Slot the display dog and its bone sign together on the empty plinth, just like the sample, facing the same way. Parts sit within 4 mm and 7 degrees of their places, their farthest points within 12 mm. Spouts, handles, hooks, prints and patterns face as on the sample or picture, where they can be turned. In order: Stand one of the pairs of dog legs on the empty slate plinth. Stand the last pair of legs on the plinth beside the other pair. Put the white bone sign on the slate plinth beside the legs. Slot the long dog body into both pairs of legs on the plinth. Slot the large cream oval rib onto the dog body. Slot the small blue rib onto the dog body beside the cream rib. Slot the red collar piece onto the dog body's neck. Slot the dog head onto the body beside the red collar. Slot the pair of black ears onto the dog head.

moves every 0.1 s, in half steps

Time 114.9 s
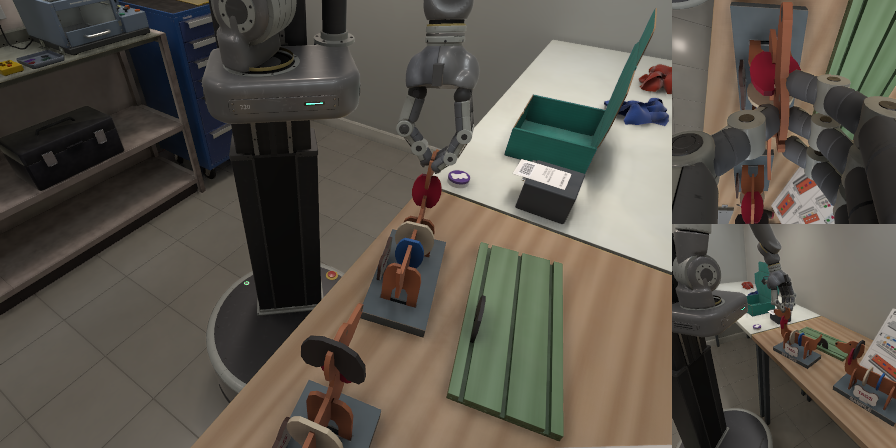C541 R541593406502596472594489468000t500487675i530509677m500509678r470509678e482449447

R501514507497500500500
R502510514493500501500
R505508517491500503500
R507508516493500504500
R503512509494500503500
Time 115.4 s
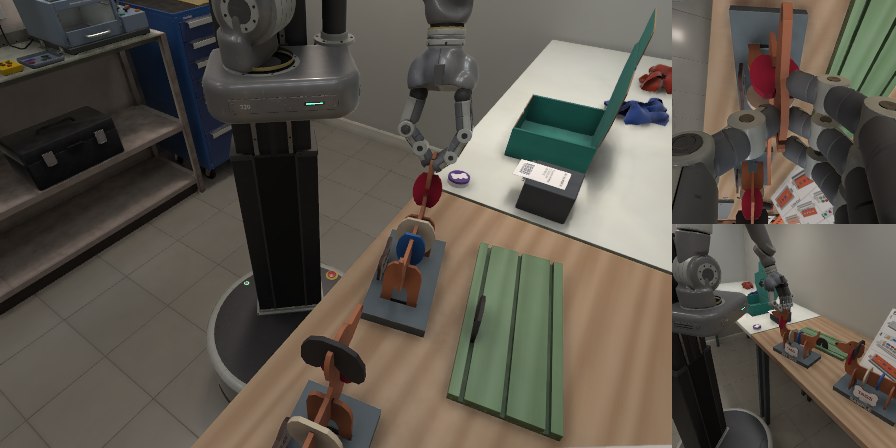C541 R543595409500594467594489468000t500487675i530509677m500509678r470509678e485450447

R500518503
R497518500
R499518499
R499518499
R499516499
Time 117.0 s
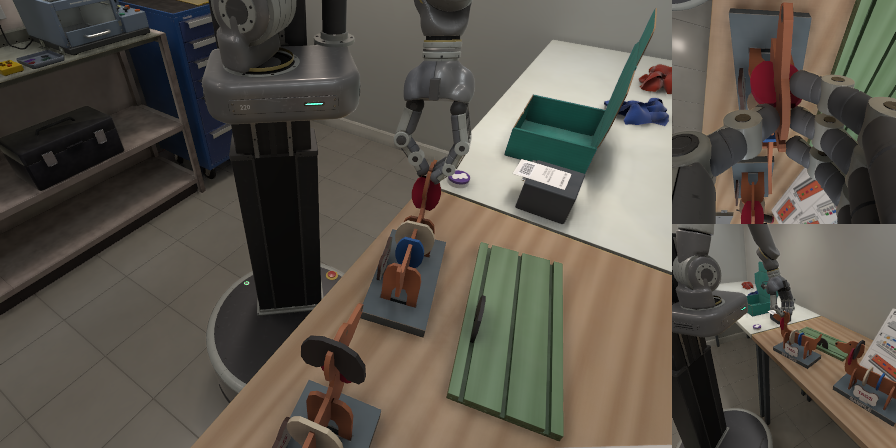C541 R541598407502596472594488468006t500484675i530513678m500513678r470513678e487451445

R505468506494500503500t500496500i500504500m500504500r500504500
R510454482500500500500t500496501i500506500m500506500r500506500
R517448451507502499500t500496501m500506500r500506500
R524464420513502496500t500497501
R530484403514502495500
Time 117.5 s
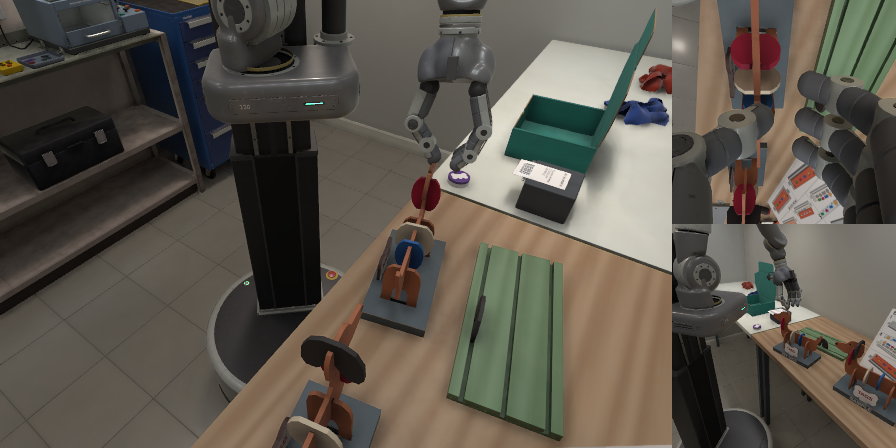C541 R545588398503597475594489467017t500479675i530519678m500520678r470520678e482449445

R533496395514504495500i500501500
R532500396516504493500
R530512398516502493500t500499500
R530526403513502493500e548534425
R527550417511502495500e549542424
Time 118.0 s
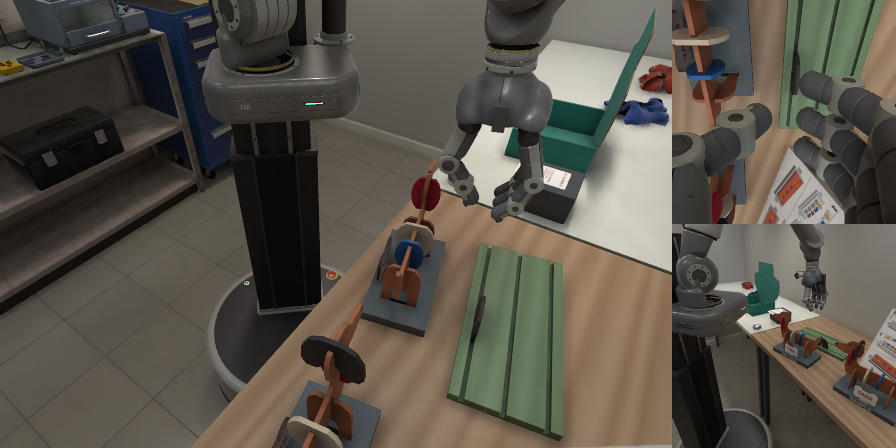C541 R554590370507599489592490462019t500478676i530520678m500520678r470520678e494456427

R522574433509500495500e546548421
R514592454506500495500
R509598469504500496500
R506600483
R503596492
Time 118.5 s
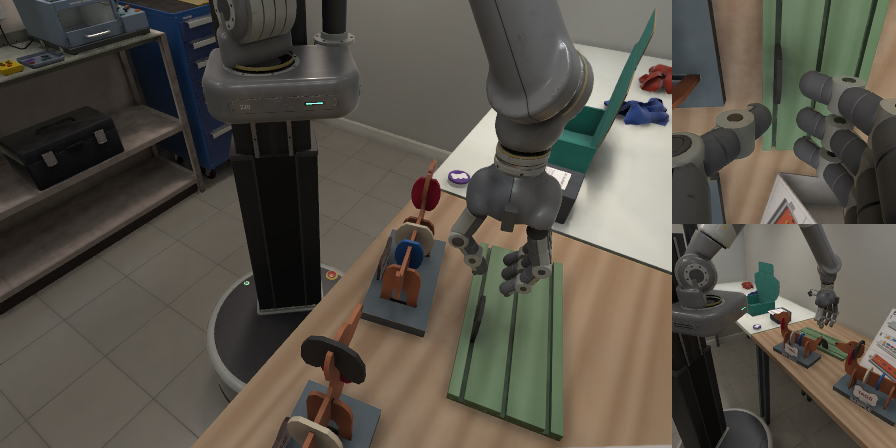C541 R558614357509600496591490461019t500478676i530520678m500520678r470520678e506471406

R501576499499500499500
R500550503
R500524503
hold
hold
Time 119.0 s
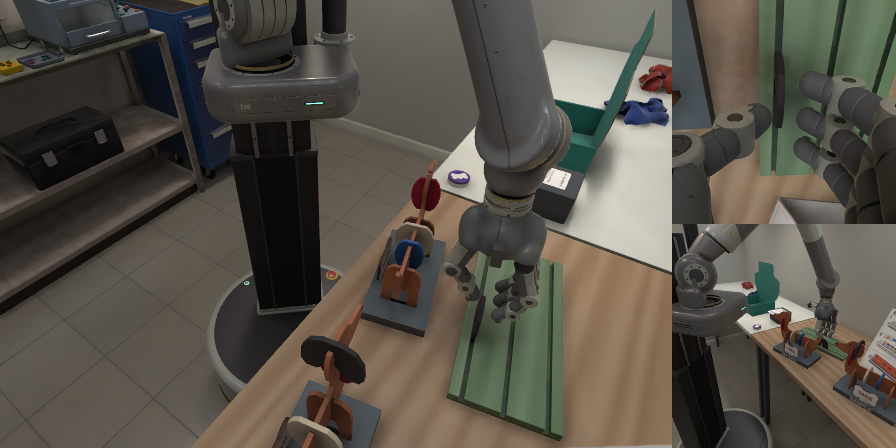C541 R558626357510599496591489461019t500478676i530520678m500520678r470520678e510478401

hold
R499510501
R499520501t500503500i500497500m500496500r500496500
R500524500t500504500i500496500m500495500r500495500
R501524501
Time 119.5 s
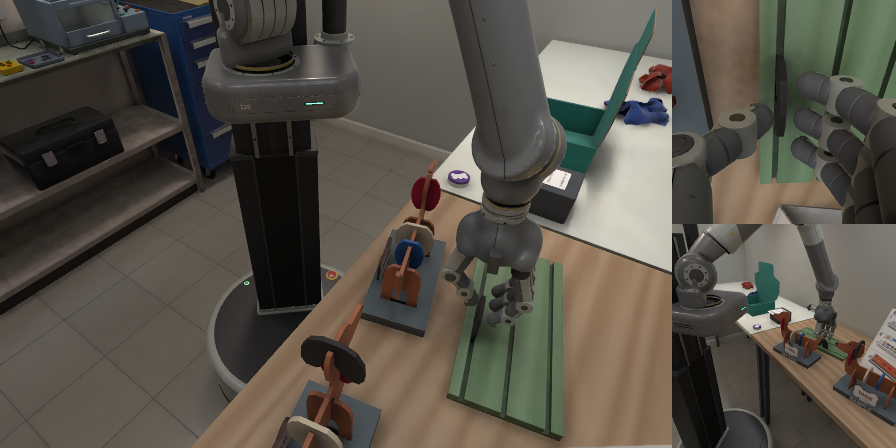C541 R558631357510599496591489461014t500480675i530518678m500517678r470517678e511480399

R501522501t500504500i500496500m500495500r500495500
R500516500t500504500i500496500m500495500r500495500
R499508499t500504500i500496500m500495500r500495500
R500502500t500504500i500496500m500495500r500495500
Rt500504500i500496500m500495500r500495500
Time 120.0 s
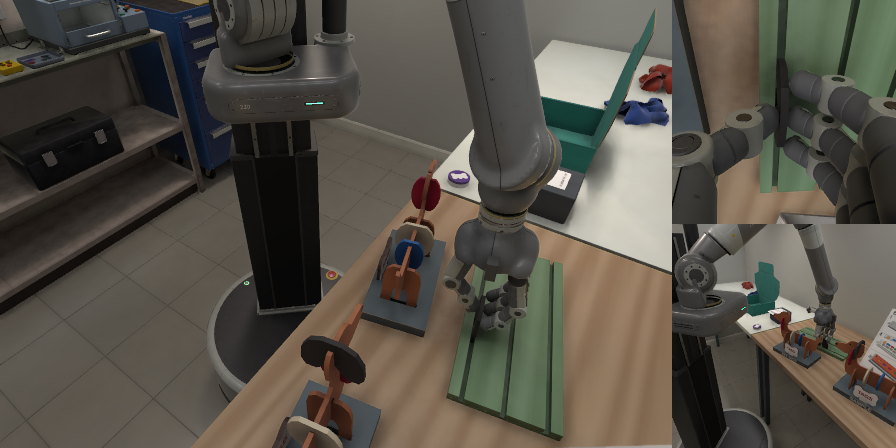C541 R559634357510599496591489461004t500484676i530512678m500511678r470511678e513482398

Rt500499500i500496500m500499500r500495500
R500496500500502500500i500496500r500500499
R497480500t500502499i500501500m500498499r500498499
R499456501t500514494i500496498m500492497r500493497
R499428501500498500500t500525488i500490495m500486494r500487495
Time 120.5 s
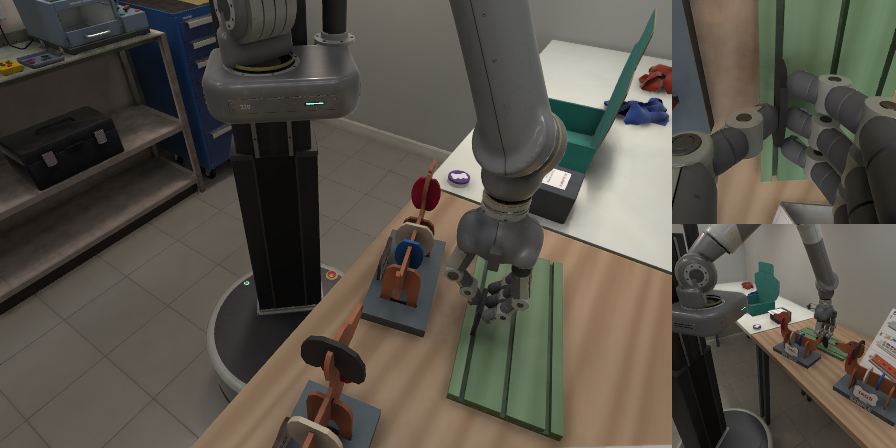C541 R558627357510599495591489460001t500485675i530511678m500510678r470508678e511479400

R499404501500496500500t500532483i500484493m500482492r500484493
R497392506500494500500t500530484i500484493
R495392510501492501500
R494392514501486501500i500484492
R491394517501480501500
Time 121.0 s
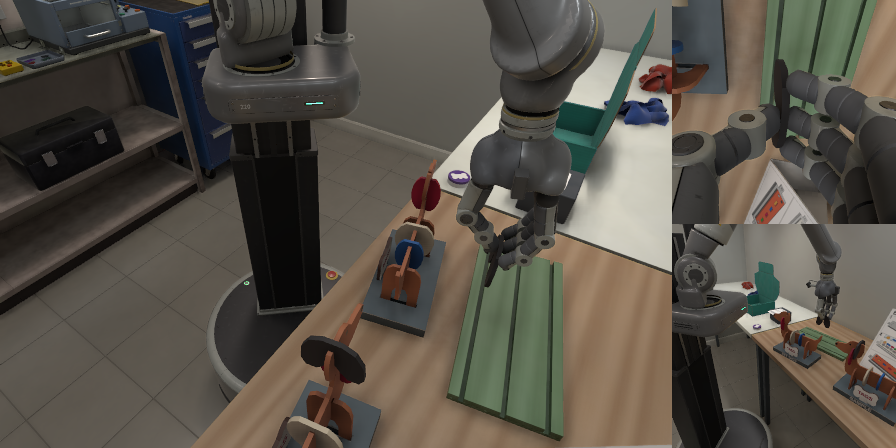C541 R557597360511599496594489469000t500487675i530510678m500509678r470508678e499464412

R488402525501472501500
R485412531503466500500
R485432533503462500500
R485452533501462501500
R485470533501462501500
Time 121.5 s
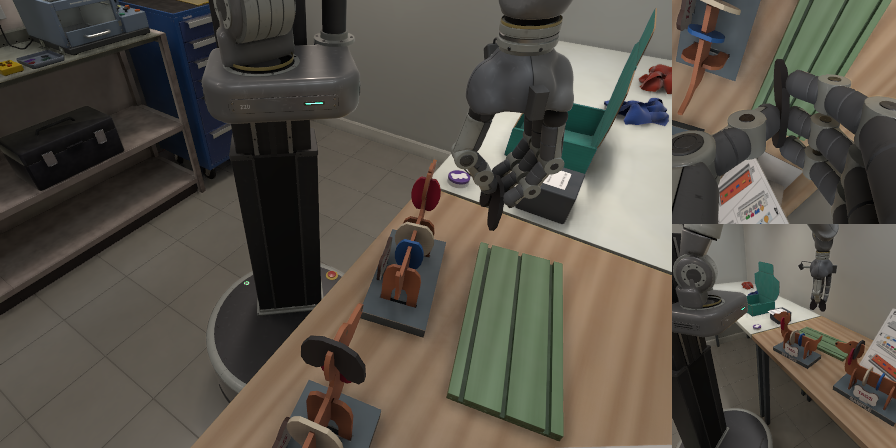C541 R553578369511599500599489502000t500487675i530510677m500509678r470508678e486455424

R485480533500462500500
R483490535500464500500
R483496535501464501500
R485498533501462501500
R485500533500462500500
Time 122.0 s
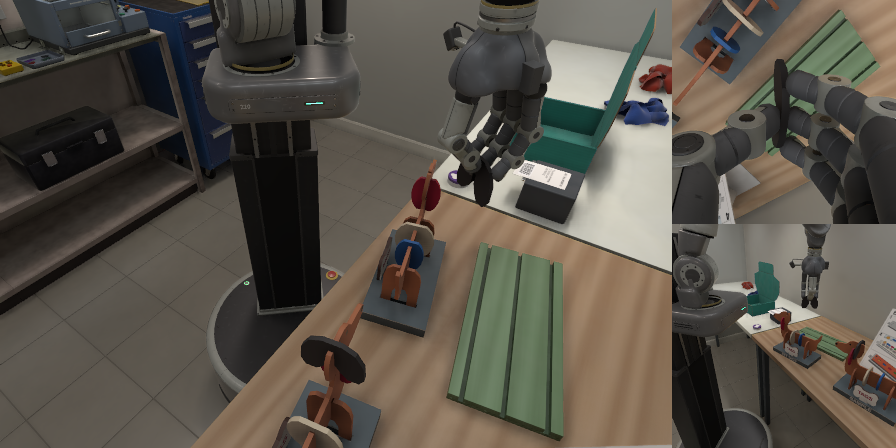C541 R549576378510599504592489537000t500487675i530510677m500509678r470508678e481452429

R485500536500464500500
R483498535501464501500t500528484m500482491
R485500533501462501500
R485502533500462500500
R483502535500464500500
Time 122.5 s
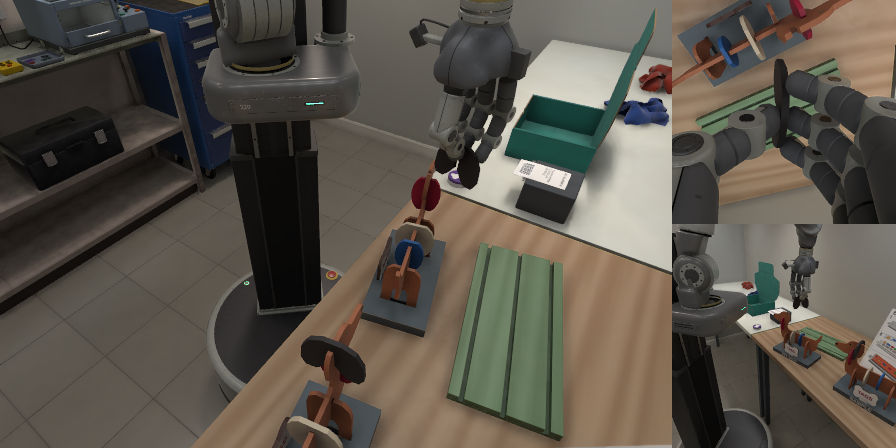C541 R544576388508599507573489567000t500487675i530510677m500509678r470508678e477450434

R483500535501464501500
R485502533501464501500
R485506533501464501500
R485506533501464499500
R486508532501466499500
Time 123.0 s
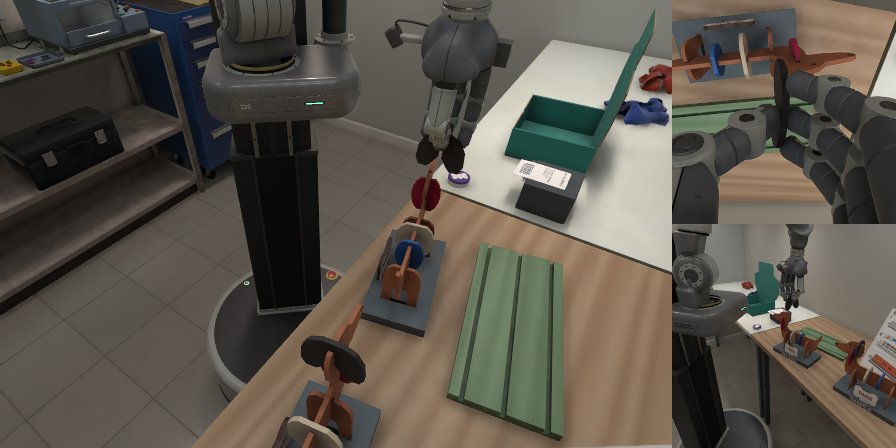C541 R540577398505599510546489588000t500487675i530510677m500509678r470508678e475449439

R489512524500474500500
R492514515501482501500
R497508508
R500504503500498500500
R499500501
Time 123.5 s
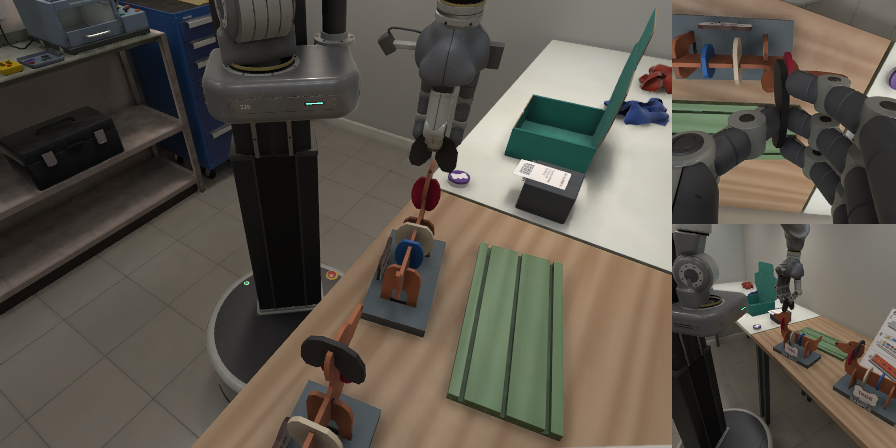C541 R539580401504599510535489593000t500487675i530510677m500509678r470508678e475449439

hold
hold
R501504499503498500500
R501508499506494497500
R500512500506494497500
